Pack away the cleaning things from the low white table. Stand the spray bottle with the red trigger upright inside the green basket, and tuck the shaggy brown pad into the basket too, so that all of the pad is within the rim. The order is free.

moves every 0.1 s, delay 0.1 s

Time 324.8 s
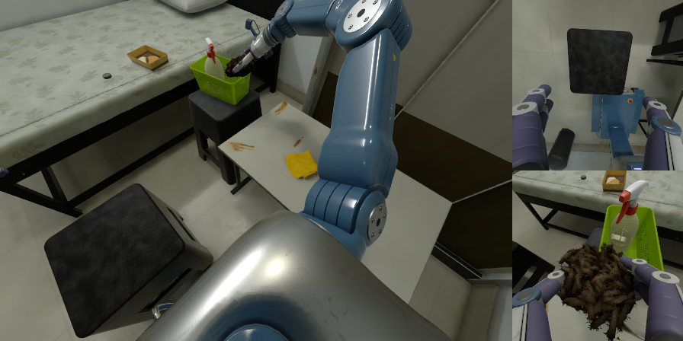C559 R485594434434570528539500592070t500454646i512538647m488543647e553532342 L378566274500600500570500572126t500575645i512426647m488426647e438498215

R494495522500519496500t500503500i500498500m500496500
R494500522501519496500t500504500m500495500
R494504521502519497500t500506499i500496499m500494499
R493507521502519497500t500510500i500493499m500491499
R492509521502519498500t500511500m500490499
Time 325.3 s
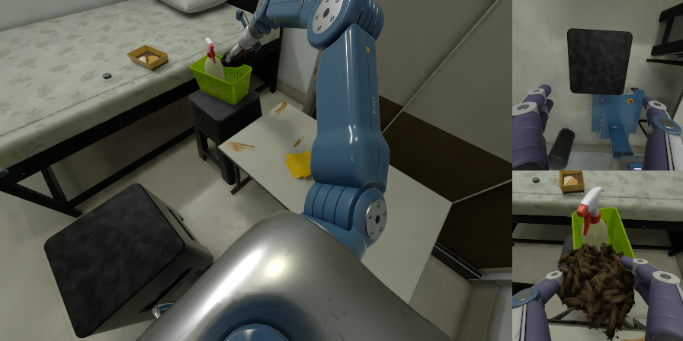C559 R481594447452573549567495574072t500452645i512539647m488544647e538533343 L378566274500600500570500572126t500575645i512426647m488426647e438498215

R490511518503517499500t500510500m500491499
R489511514504515499500t500507500i500496500m500493500
R490510510504512500500t500505500i500497500m500494500
R492508506503510501500t500504500i500498500m500495500
R496504502502506501500t500503500m500495500
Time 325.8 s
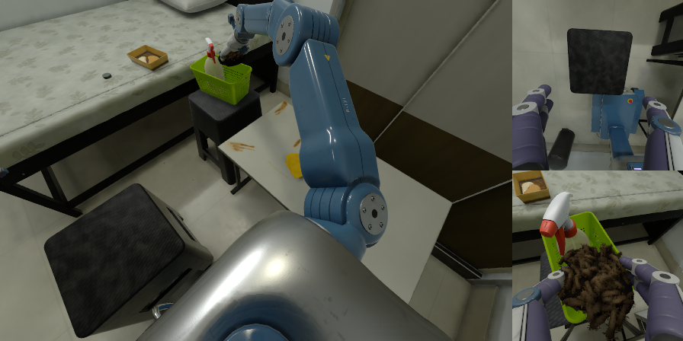C559 R474599457467571563584491554069t500454646i512538647m488543647e525541345 L378566274500600500570500572126t500575645i512426647m488426647e438498215

Rt500503500m500496500
R504499495i500498500
Rt500506500i500496500m500494500
Rt500509500i500495499m500492499
Rt500510500i500493499m500491499
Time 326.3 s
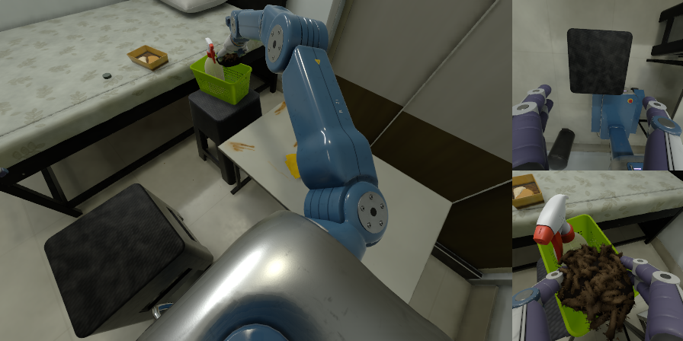C559 R473600458469570564586491551071t500452646i512538647m488543647e524542345 L378566274500600500570500572126t500575645i512426647m488426647e438498215

R503499496t500511499m500490499
R503504496t500508499m500492499
R503514497t500506500i500496500m500494500
R503524498t500504500i500497500m500495500
R502529498501500500500t500503500i500498500
R502528497t500503500m500495500
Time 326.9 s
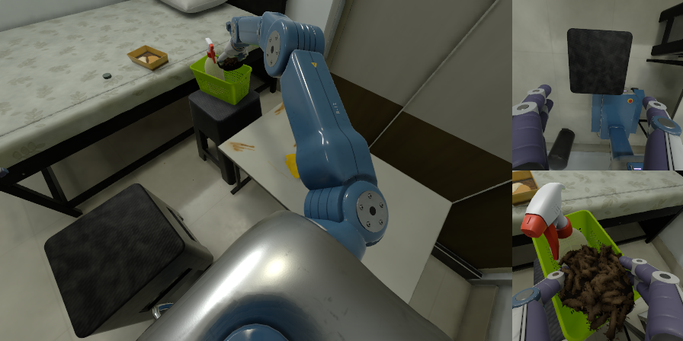C559 R473608459469570564586491551070t500453645i512538647m488543647e522547346 L378566274500600500570500572126t500575645i512426647m488426647e438498215

R504525496i500498499m500496500
R504521496t500502501i500501500m500498500
R504517495t500495501i500509501m500506501
R503511495t500487500i500519500m500515500
Rt500485500i500521500m500516500
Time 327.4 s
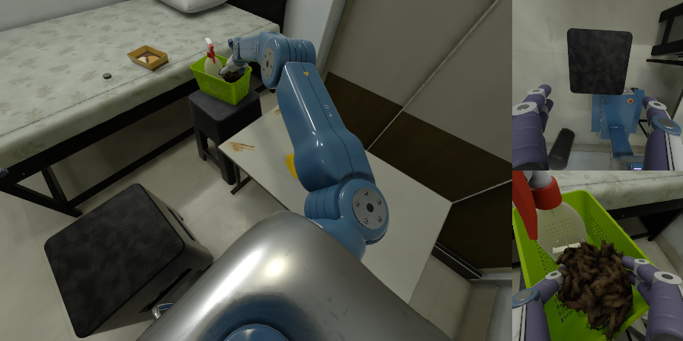C559 R473620459469570565585491551082t500448646i512545648m488549647e521552348 L378566274500600500570500572126t500575645i512426647m488426647e438498215

R504499496t500487500i500517499m500513499
Rt500493499i500508499m500507499
Rt500499499m500502499
Rt500502500
Rm500499500
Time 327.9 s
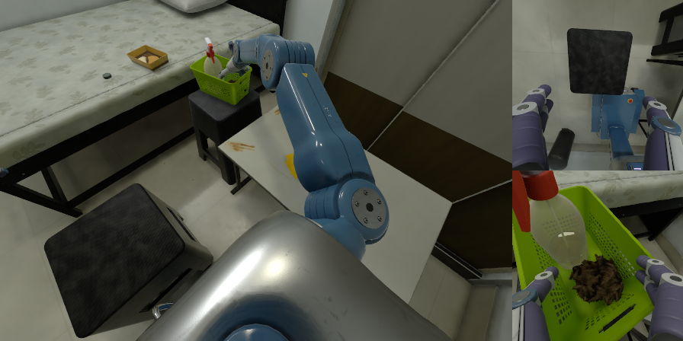C559 R473620459469570565586491551112t500435645i512563647m488564646e521552348 L378566274500600500570500572126t500575645i512426647m488426647e438498215

hold
R503497495
R504489494
R506480492
R512473491
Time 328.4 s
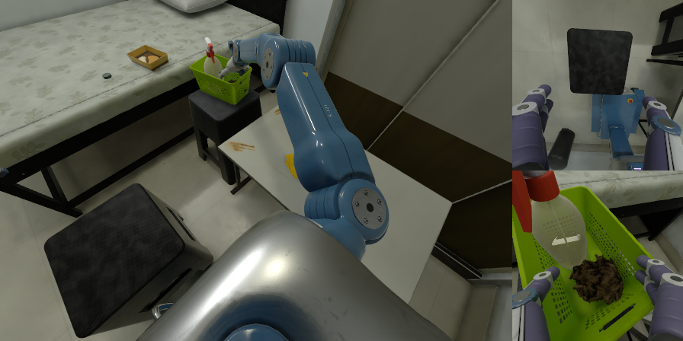C559 R473618459469570565585491551110t500436646i512563647m488563646e522549347 L378566274500600500570500572126t500575645i512426647m488426647e438498215

R517470490
R522471490
R523473490
R522477491
R518481492
